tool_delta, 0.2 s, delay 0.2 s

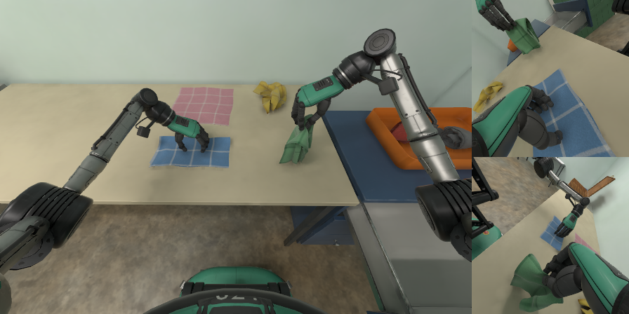R 195 344 382, 0 100 -1, -100 0 0, 0, tips 16 36 123, 21 51 126, 3 48 126, -12 47 122, -28 49 109. L -156 489 414, 0 100 0, -100 0 0, 50, tips 15 -14 124, 21 -79 126, 4 -79 125, -13 -80 122, -27 -82 109. Base. Head 0 45. Camera 1284, 0 79 61, 100 0 0

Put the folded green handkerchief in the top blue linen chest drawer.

R508473518500500500500t505541477i497475487m502486492r500501500l500501500 L501501508499501500501t500499500i500498500m500499501r500500500l500500500 B500500500
